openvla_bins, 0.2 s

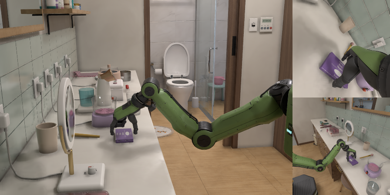R -92 139 1334, -3 84 54, -99 3 -10, 53, tips 15 0 125, 15 92 126, 6 43 75, -10 40 66. Camera 482, -2 -97 -24

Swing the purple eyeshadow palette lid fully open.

128 131 129 128 128 128 112 128 130 128 128 128 128 128 128 128 128 128 128
